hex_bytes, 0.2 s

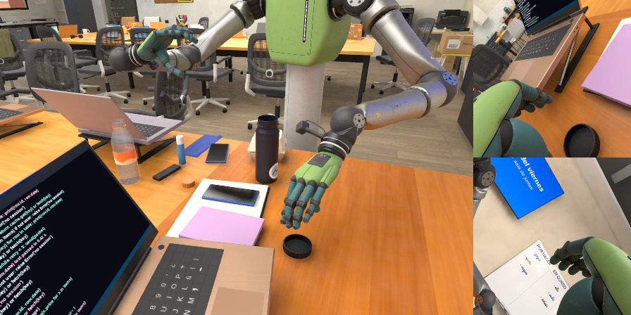R -143 128 878, 76 34 -56, 48 -87 12, 82, tips 15 -1 124, 21 95 125, 4 95 125, -13 96 121, -28 96 106. L 131 404 536, -11 97 -23, 71 24 66, 96, tips 16 12 123, 21 -102 125, 4 -105 125, -12 -105 121, -27 -100 104. Camera 489, -1 45 89, 100 2 0

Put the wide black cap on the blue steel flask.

8008008008008008002668008008008008008008008008008008008008008008008017DD8E571784A8043127F579580380084D80080085B7FF8018597FF800800800
